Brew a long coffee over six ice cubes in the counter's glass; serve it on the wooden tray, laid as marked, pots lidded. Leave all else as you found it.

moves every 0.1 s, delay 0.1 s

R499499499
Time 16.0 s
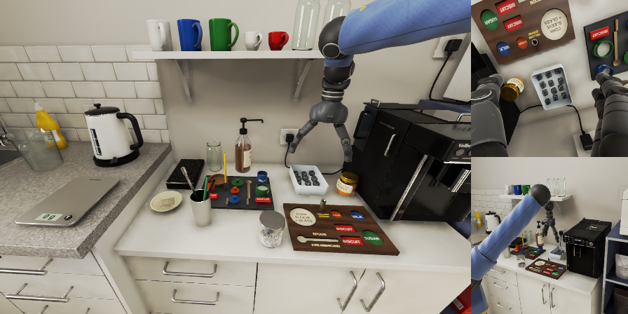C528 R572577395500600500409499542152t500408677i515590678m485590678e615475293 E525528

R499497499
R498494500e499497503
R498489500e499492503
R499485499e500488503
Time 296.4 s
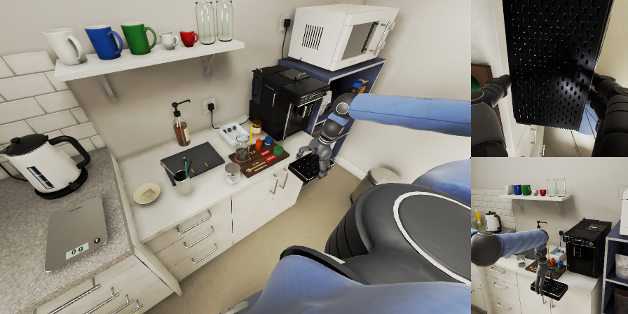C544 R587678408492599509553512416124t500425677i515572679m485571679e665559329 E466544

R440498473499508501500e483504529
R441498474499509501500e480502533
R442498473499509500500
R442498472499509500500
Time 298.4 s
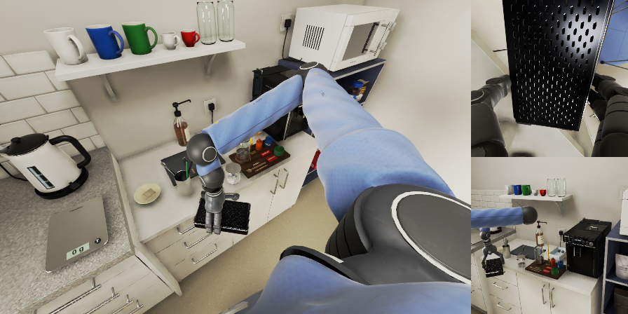C544 R475676341499600509484508402124t500425677i515572679m485571679e547565402 E466544

R442492480500512500500e429495498
R443492487500512499500e432476495
R445492496500511499500e437452491
R446491508500510500500e445436486
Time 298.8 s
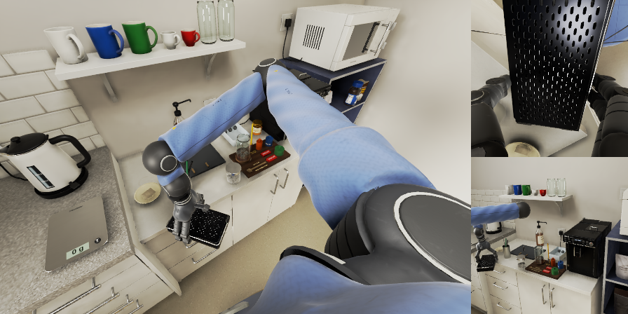C544 R451674334502600509466509406124t500425677i515572679m485571679e515554399 E466544

R446491518500511500500e455443484
R447491528500511500500e472469489
R450491536499510500500e483491493
R453492541500510500500e488498496
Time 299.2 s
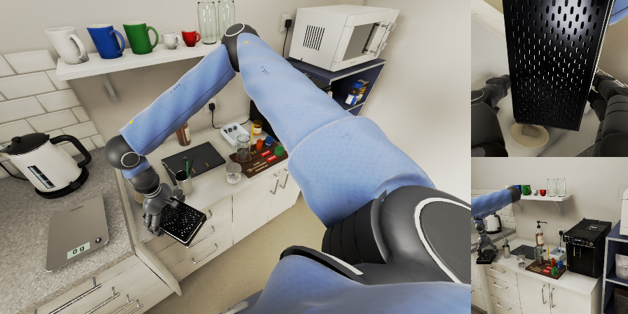C544 R428672344504600508451509413124t500425677i515572679m485571678e500539394 E466544

R455493544501509500500e486499495
R458493546501509500500e486502495
R459493548501509500500e485504495
R462494548501509500500e481503493
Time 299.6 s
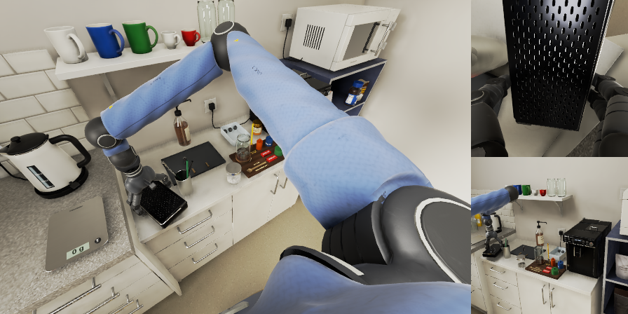C544 R408669363506600507439509421124t500425677i515572679m485571678e493538390 E466544

R463495550501508500500e479504492
R464496551501508500500e477508491
R466497552502508500500e474509489
R467499553502507500500e469511486
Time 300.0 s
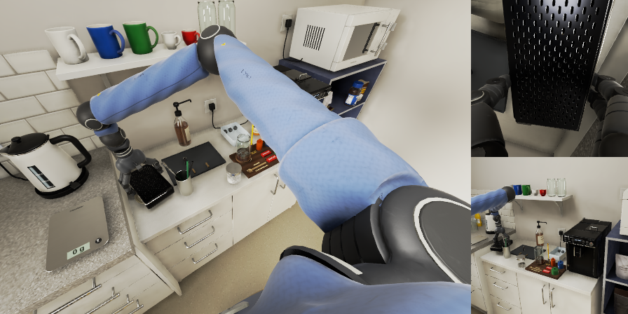C544 R392669385508599506430510430124t500425677i515572679m485571678e482540386 E466544

R467499552502507500500e467514484
R469501551502507500500e464517481
R473504549502507500500e461522478
R477507543502506500500e459525475
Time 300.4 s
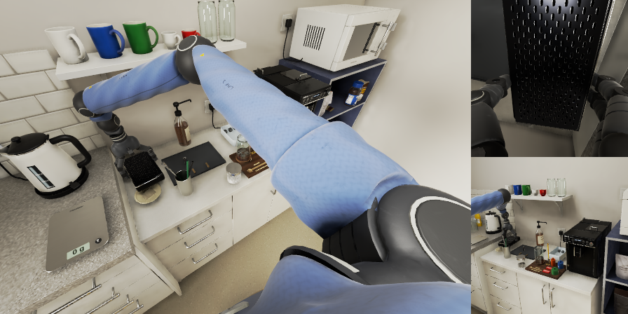C544 R378669408509599506422511438124t500425677i515572679m485571678e467547378 E466544

R481510536502505500500
R487512524502504500500
R494514512502503500500
R499510504
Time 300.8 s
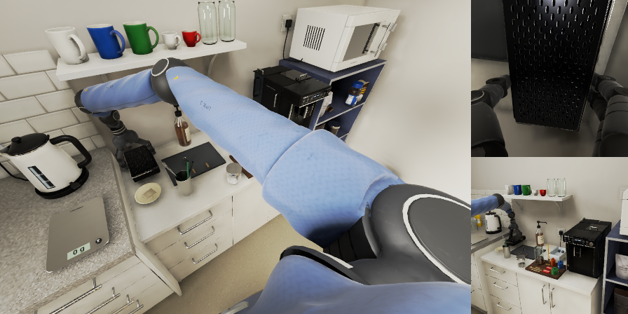C544 R371675422510599506418511444124t500425677i515572679m485571678e455557369 E466544

hold
R501499498
hold
hold
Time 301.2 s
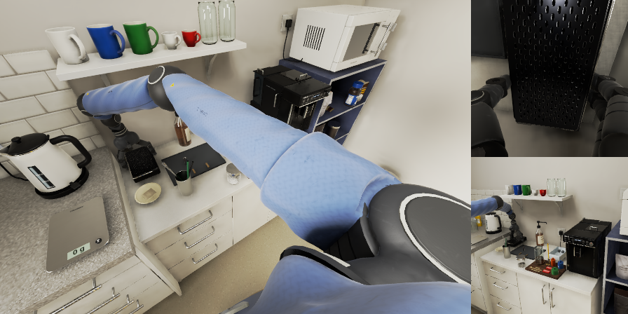C544 R370678423510599507417512445124t500425677i515572679m485571678e455558369 E466544

hold
hold
R502499498
R503499497
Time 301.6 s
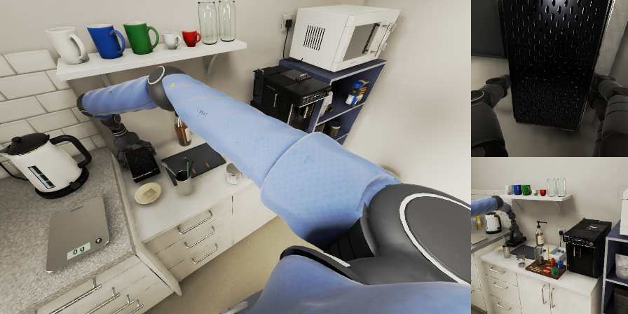C544 R370678423510599507417512445124t500425677i515572679m485571678e455558369 E466544

hold
hold
hold
R501501499
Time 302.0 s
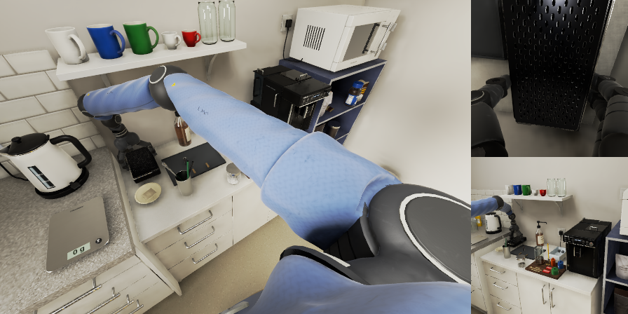C544 R371678423510599507417512445124t500425677i515572679m485571678e455558369 E466544

R501505499
R500506498
R500504498
R501500498500501500500
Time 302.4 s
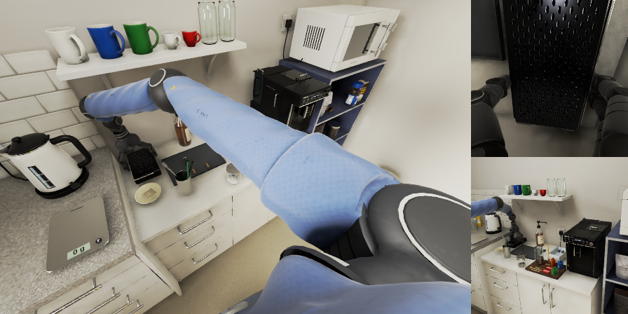C544 R371681423510599507417512445124t500425677i515572679m485571679e455560368 E466544

hold
hold
hold
R500499498t500514502i500489501m500489501
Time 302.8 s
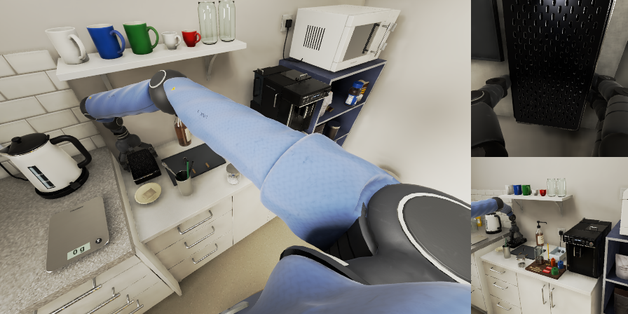C544 R371681423510599507417512446124t500425677i515572679m485571679e455561369 E466544

Rt500501500i500500501m500500501
Rt500499500i500501500m500501500
R501498498t500497500i500502500m500502500
Rt500496500i500503500m500503500
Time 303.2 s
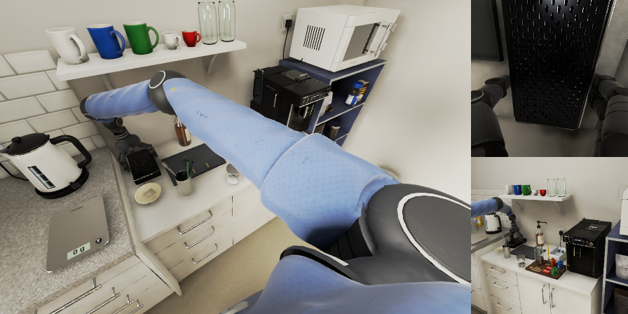C544 R371682423510599506417512445128t500423677i515574679m485573679e455561369 E466544

Rt500493500i500508500m500508500
Rm500508500
Rt500497500
hold
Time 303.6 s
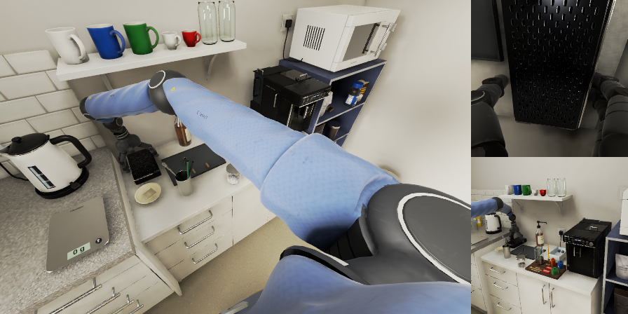C544 R371681423510599507417512446144t500415677i515582678m485582678e454561369 E466544

hold
hold
hold
R502497498503500501500
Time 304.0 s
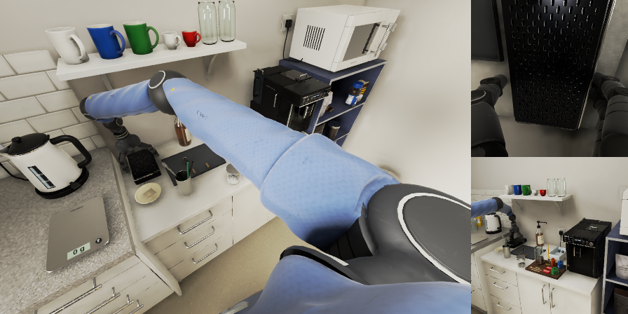C544 R371681423510599507417512446144t500415677i515582678m485582678e454561369 E466544

R502491498508500505500
R502484497513500509500e543485532
R503480496517500512500e549485532
R502480496518500512500e540487524
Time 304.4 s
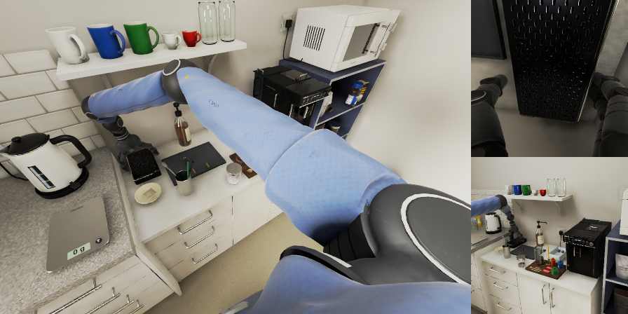C544 R371677423501598521416512447144t500415677i515582678m485582678e471553381 E466544

R500482496515499510500e528488515
R498486497511499508500
R499495497505500504500
hold
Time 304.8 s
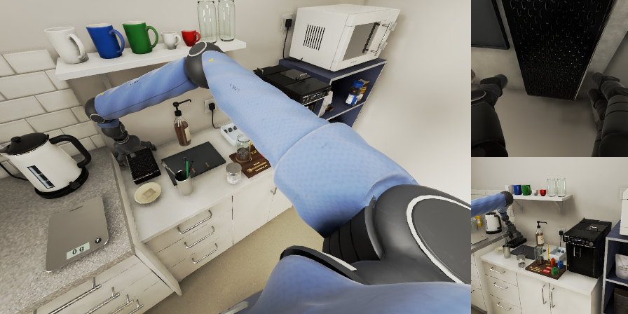C544 R371670423488591540415511449144t500415677i515582678m485582678e480548386 E466544

hold
hold
hold
hold
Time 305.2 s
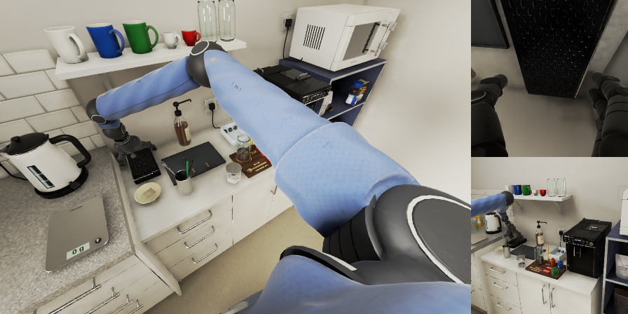C544 R371670423488591540414511449144t500415677i515582678m485582678e480548385 E466544

R499497499
hold
hold
hold
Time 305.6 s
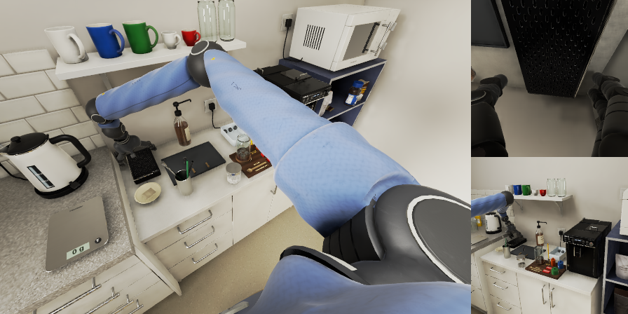C544 R371670423488591540414511449144t500415677i515582678m485582678e480548385 E466544

R502494495t500507500i500494500m500494500
R505489492t500513500i500489500m500489500
R507483489i500489500m500489500
R509479487t500507499i500490499m500490499
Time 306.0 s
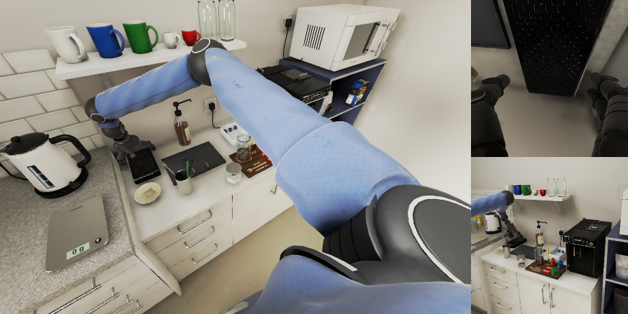C544 R372667421488591540414511449126t500425677i515574679m485574679e482545386 E466544

R511475484t500504500i500489500m500489500
R512473481t500504500i500489500m500489500
R511471480t500506500i500488500m500488500e509480501
R511471480t500508500i500488500m500489500
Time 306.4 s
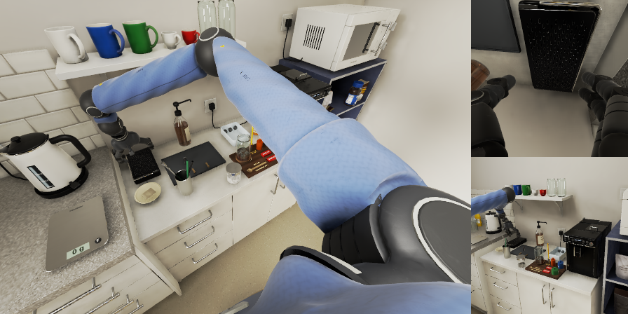C544 R377656414487591540414511449108t500431677i515561678m485561678e488537388 E466544

R509475482t500509500i500488500m500488500
R508480485t500509500i500495500m500490500
R506484489t500509500i500495500m500495500
R504488492t500509500i500496500m500496500
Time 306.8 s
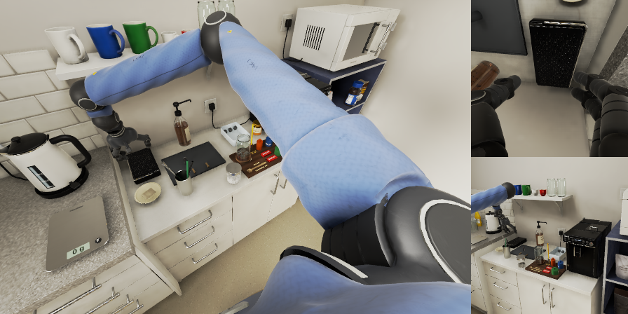C544 R381647408487591540414511449085t500442677i515550678m485548678e491531388 E466544

R502494495t500509500m500498500
Rt500501500i500497500m500496500
Rt500508499i500491499m500491499
Rt500502500i500498500m500498500
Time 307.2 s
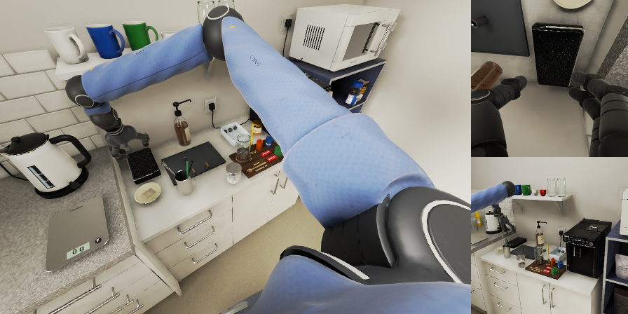C544 R382645406488591540414511449073t500449677i515546678m485545678e491530388 E466544

Rt500511498i500494499m500495499
Rt500517497i500491498m500492498
Rt500519496i500489498m500489498
Rt500512498m500492499
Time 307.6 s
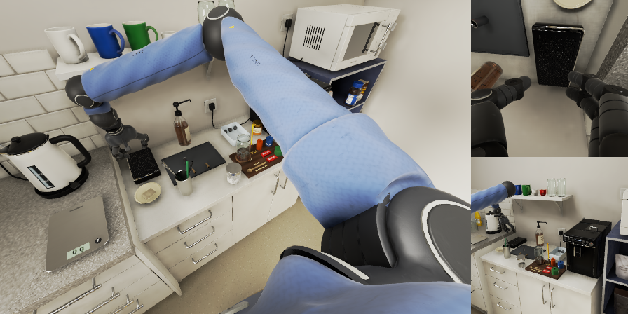C544 R382645406488591540414511449050t500464675i515536677m485536677e491530388 E466544

hold
Rt500501500m500499500
hold
hold
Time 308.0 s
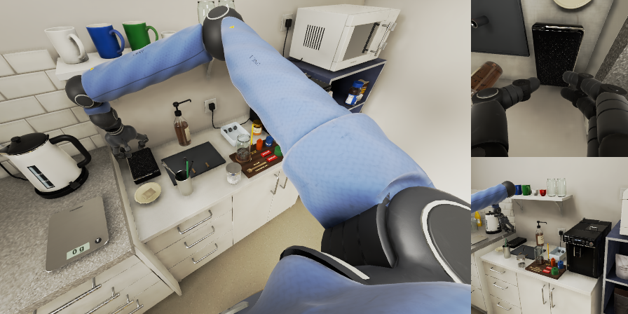C544 R381645406488591540414511449036t500472673i515531676m485531676e491530388 E466544

hold
hold
hold
hold
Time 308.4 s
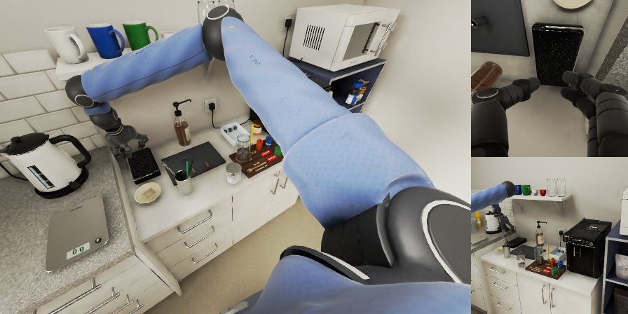C544 R381645406488591540414511449036t500472673i515531676m485531676e491530388 E466544

hold
hold
hold
hold
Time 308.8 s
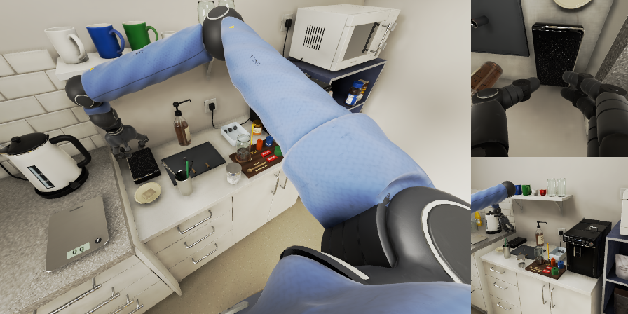C544 R381645406488591540414511449036t500472673i515531676m485531676e491530388 E466544

done
